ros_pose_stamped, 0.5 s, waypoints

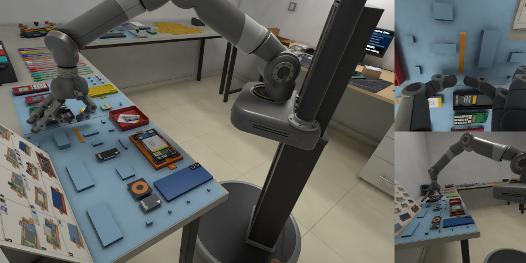R 688 326 34, 3 7 -100, 50 86 8, 13, tips 0 -19 158, 30 122 159, 0 17 160, -30 125 157. Base. Camera 47 863 534, 25 -79 -56, -92 -37 10
pose: {position: {x: 0.6884, y: 0.3257, z: 0.0340}, orientation: {x: 0.260, y: 0.965, z: 0.038, w: 0.008}}
gripper: {position: 0.0127}
thumb: {thumb_x: 0.0000, thumb_y: -0.0191, thumb_z: 0.1579}
index: {index_x: 0.0303, index_y: 0.1225, index_z: 0.1590}
middle: {middle_x: 0.0000, middle_y: 0.0169, middle_z: 0.1602}
ring: {ring_x: -0.0303, ring_y: 0.1249, ring_z: 0.1567}
base: {forward: 0.0000, left: 0.0000, turn_left: 0.000}

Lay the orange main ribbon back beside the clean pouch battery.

pose: {position: {x: 0.6918, y: 0.3281, z: 0.0027}, orientation: {x: 0.260, y: 0.965, z: 0.043, w: 0.013}}
gripper: {position: 0.0130}
thumb: {thumb_x: 0.0000, thumb_y: -0.0190, thumb_z: 0.1579}
index: {index_x: 0.0303, index_y: 0.1257, index_z: 0.1559}
middle: {middle_x: 0.0000, middle_y: 0.0168, middle_z: 0.1600}
ring: {ring_x: -0.0303, ring_y: 0.1249, ring_z: 0.1566}
base: {forward: 0.0001, left: 0.0000, turn_left: 0.000}
